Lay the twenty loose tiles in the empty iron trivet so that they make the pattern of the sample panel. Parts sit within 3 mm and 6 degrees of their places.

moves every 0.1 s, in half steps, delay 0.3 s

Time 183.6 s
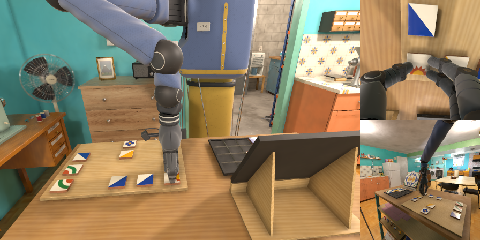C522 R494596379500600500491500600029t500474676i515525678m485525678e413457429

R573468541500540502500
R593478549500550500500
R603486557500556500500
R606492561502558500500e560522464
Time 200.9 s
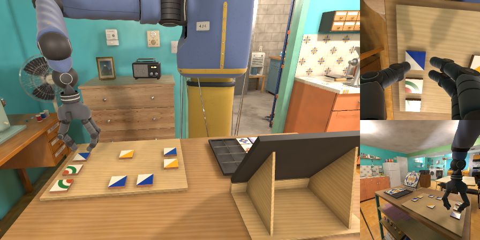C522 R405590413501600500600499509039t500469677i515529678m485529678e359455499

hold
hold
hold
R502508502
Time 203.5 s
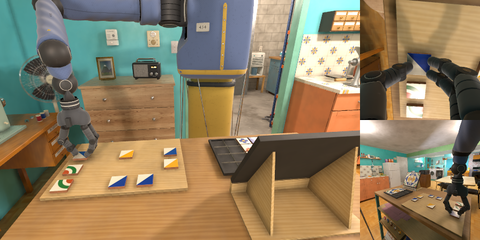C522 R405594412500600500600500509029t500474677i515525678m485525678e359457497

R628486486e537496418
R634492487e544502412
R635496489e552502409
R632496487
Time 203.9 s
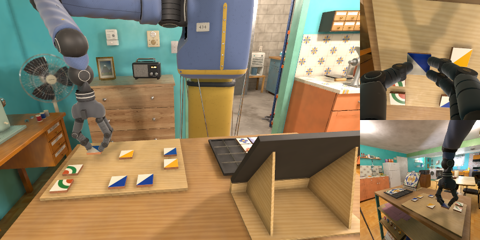C522 R423587410500600500600500509029t500474677i515525678m485525678e364453487

R632496485
R632496487e570510409
R633496489e576506409
R634496487e581510412
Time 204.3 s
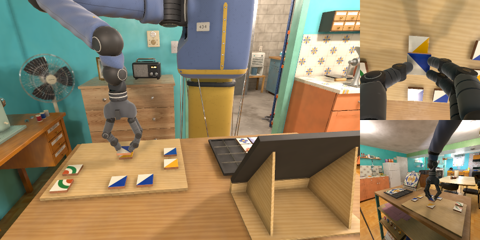C522 R449586408499600500600501509029t500474677i515525678m485525678e376453465

R632498485e588510415
R632498487e591512420
R632494487e594512426
R632498487e601514429
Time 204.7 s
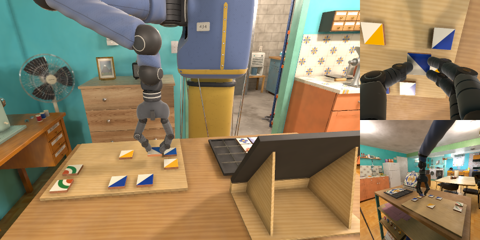C522 R482586404499600500600501509029t500474677i515525678m485525678e394454444

R634496485e604514434
R632498487e606512440
R631498490e609516447
R626498486e607516454
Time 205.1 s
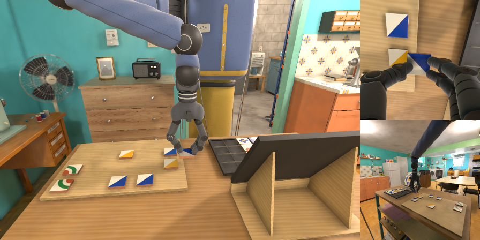C522 R511586400499600500600501509029t500474677i515525678m485525678e417456426

R617508491e600522462
R600506490e584520471
R581518494e571522478
R560518495
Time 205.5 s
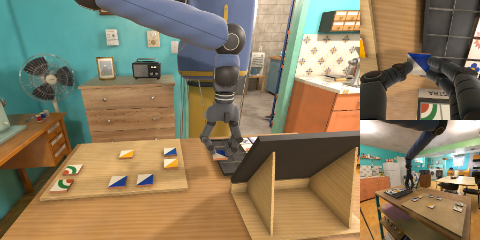C522 R539587397499600500600501509029t500474677i515525678m485525678e442459413

R542514497
R527512500
R514508499
R506504501
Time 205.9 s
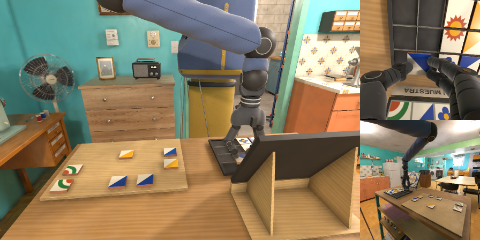C522 R557589395499600500600501509029t500474677i515525678m485525678e460462408

hold
hold
R502502502
R502508502
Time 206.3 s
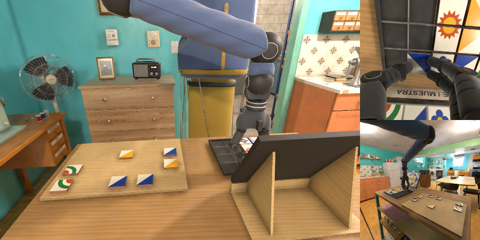C522 R561592395500600500600500509029t500474677i515525678m485525678e463465407

R500510502
R500508502
R502506502
R502506500
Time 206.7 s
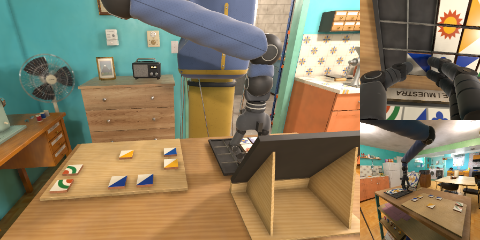C522 R561594395500600500600500509029t500474677i515525678m485525678e463465407

R502506500
R502504502
hold
hold
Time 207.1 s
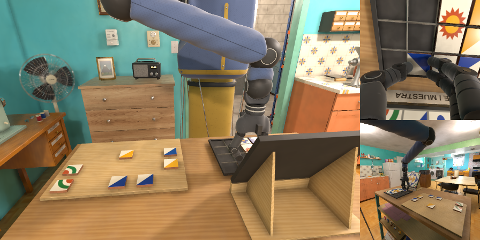C522 R561596394500600500600500509029t500474677i515525678m485525678e463467407

Rt500513495i500489496m500491497
Rt500506497i500495498m500496498
Rt500499499i500501499m500501499
Rt500497500i500503500m500503500
Rt500497501i500504501m500504501
Rt500497501i500504501m500503501
R502496502t500497501
R502490502i500503500
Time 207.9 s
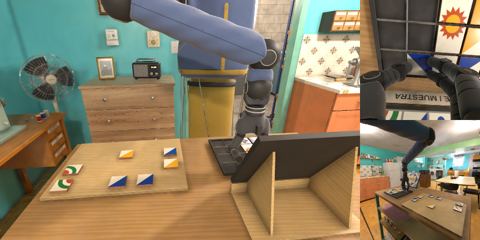C522 R561596394500600500600500509031t500472676i515525677m485526677e463468407

R493478504t500497500i500504500m500502500
R477464507t500499500i500502500
R453462510i500501500
R426468516i500499500e424472519
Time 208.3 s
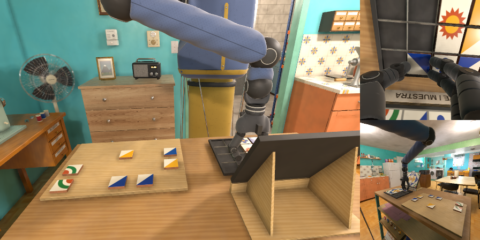C522 R561596394500600500600500509036t500470677i515528678m485528678e463467407

R402478522e406474529
R384484524e388480539
R375490526e378490550
R372494524e380492557
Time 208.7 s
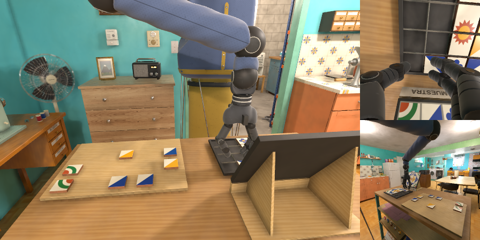C522 R548588397500600499600500509039t500469677i515530678m485529678e452461410

R371502528e383496563
R373494526e384492571
R373496526e392490575
R372502530e393498583
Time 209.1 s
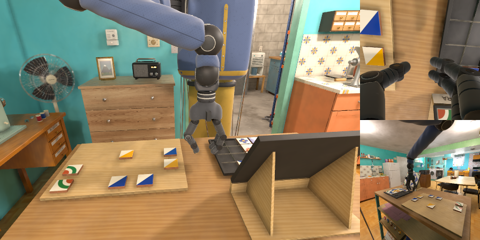C522 R520587402500600499600500509039t500469677i515530678m485529678e426458420

R372494524e395492591
R371500527e402498595
R375500526e412494595
R382502524
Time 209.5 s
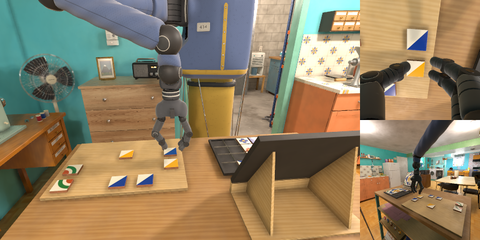C522 R494586407500600499600500509039t500469677i515530678m485529678e401455438

R396504521
R414506519
R434508515e467506552
R453510510e476502538
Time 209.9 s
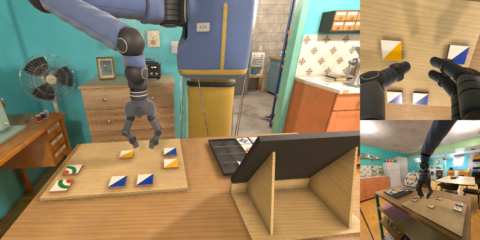C522 R463587413501600500600500509039t500469677i515530678m485529678e380454459

R471508506
R485506505
R493504504
hold
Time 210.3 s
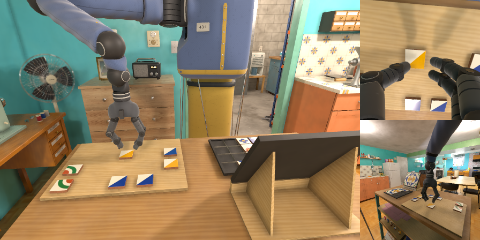C522 R449590416500600500600500509039t500469677i515530678m485529678e371455472

hold
hold
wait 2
R504496501
hold
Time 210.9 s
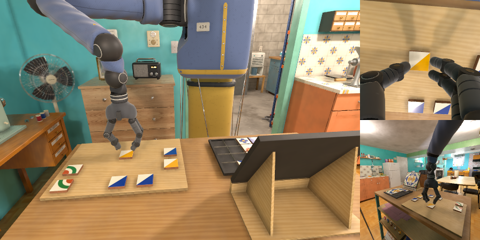C522 R447591416500600500600500509039t500469677i515530678m485529678e370456474

R502496502
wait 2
R502508502
R502518502
R502520502
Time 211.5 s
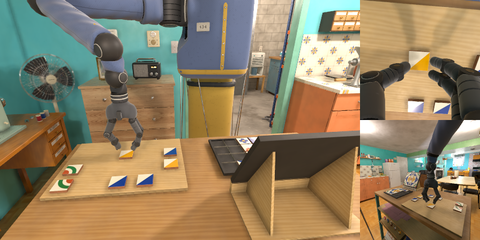C522 R447591416500600500600500509039t500469677i515530678m485529678e370456474

R502518502
R503514503
R502508502
hold
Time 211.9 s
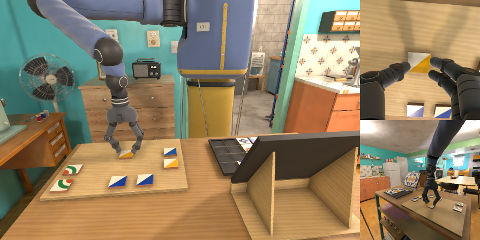C522 R447594416500600500600500509039t500469677i515530678m485529678e371458473

R502498502
Rt500505500i500496500m500496500
Rt500508500i500493500m500493500
R502498502t500505498i500497499m500496499
Rt500510497i500492498m500492498
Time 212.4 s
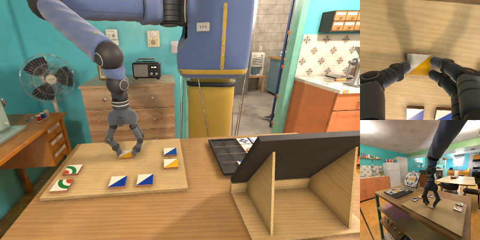C522 R447597416500600500600500509039t500469677i515530678m485529678e371459473

Rt500514495i500489497m500489497
Rt500515495i500488497m500488497
hold
hold
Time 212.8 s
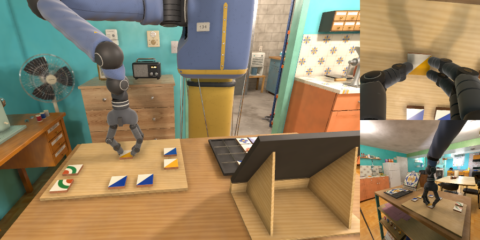C522 R448597416500600500600500509029t500474676i515525678m485525678e371459473

R502492502
R504484501
R518470500500494502500
R539458500500486502500e515476476
R565458498500476500500e528474459
R589468497500466500500e542480440
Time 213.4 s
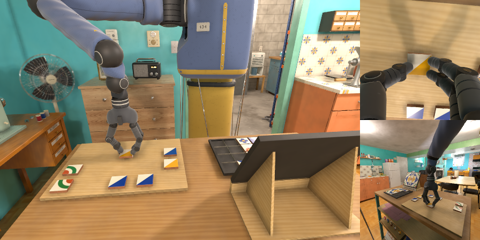C522 R448595416500600500600500509029t500474676i515525678m485525678e371459473

R612478496500456500500
R625486493500450500500
R632492493500448500500e587500403
R630496496500448500500e594496406
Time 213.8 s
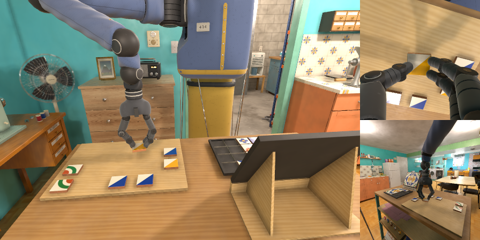C522 R464587415500600499595500530029t500474676i515525678m485525678e377453463

R630496494500448500500e599498411
R632496493500448500500e602504416
R632496495500448500500e602508424
R630498496500450498500e610502431
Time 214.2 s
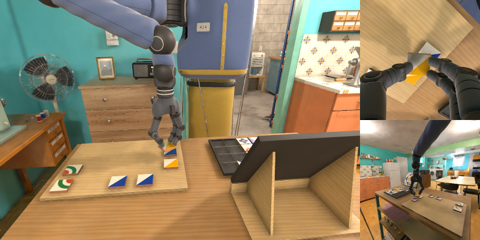C522 R492586413499600500576501565029t500474676i515525678m485525678e397452441

R630498494500450498500
R630496494500448500500
R624502495500450500500
R616504495500454498500e602504461
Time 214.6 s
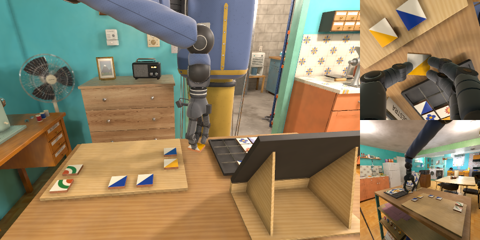C522 R521586412500600500545501589029t500474676i515525678m485525678e422452423

R598510497500462498500
R579514497500470500500
R557516500500478500500
R541514499498484498500
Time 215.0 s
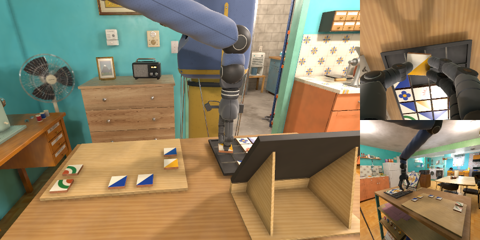C522 R547587410500600500509500600029t500474676i515525678m485525678e448453411

R525512501498490498500
R513510501
R506504501500498500500
hold
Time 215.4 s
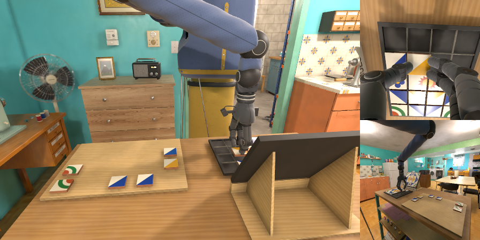C522 R559591410500600500493500600029t500474676i515525678m485525678e462455407

hold
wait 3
R500500502
hold
hold
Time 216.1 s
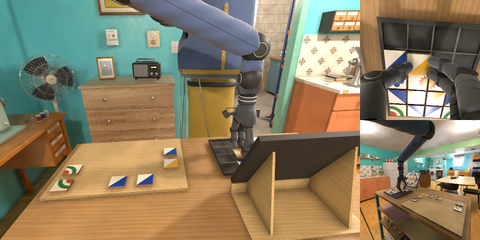C522 R560592410500600500492500600029t500474676i515525678m485525678e464457407

hold
R502502502
R502506502
R502506502
R502506502
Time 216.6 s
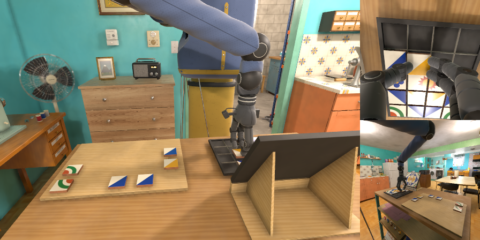C522 R559592410500600500492500600029t500474676i515525678m485525678e464457407

R502508502
R502508502
R502506502
R502504502
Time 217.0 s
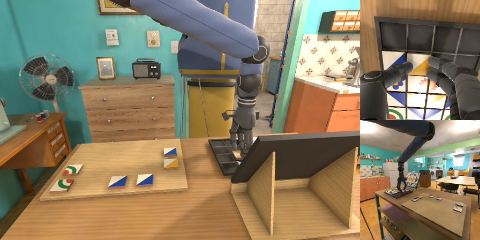C522 R559594410500600500492500600029t500474676i515525678m485525678e464458407

hold
hold
Ri500489496
Rt500510496i500492497m500492497
